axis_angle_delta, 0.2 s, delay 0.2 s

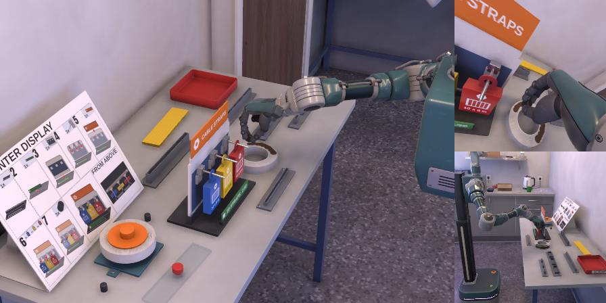R 575 -225 902, 27 4 -96, 94 -24 25, 7, tips 15 35 124, 24 55 125, 6 59 125, -10 43 56, -22 42 51. Base. Camera -11 1247 1893, 34 -76 -55, -91 -41 0

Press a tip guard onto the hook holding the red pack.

position: -2.3 1.0 0.7; rotation: 0.55 -0.51 -0.67 16.9; gripper: 0.0; thumb: 0.2 1.3 -0.5; index: -0.1 -0.7 -0.3; middle: 0.0 -0.7 -0.3; ring: 0.0 0.0 0.0; little: 0.0 0.0 0.0
base: 0.0 0.0 0.0
